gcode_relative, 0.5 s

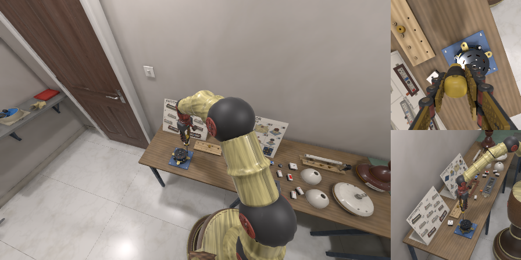R 579 297 235, -1 0 -100, -81 58 1, 31. Base. Camera 54 201 958, 64 4 -77, 7 -100 0

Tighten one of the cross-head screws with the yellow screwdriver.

G91 G1 X-2.2 Y0.9 Z-0.1 A0.1 B-0.1 C-63.2 S21.5
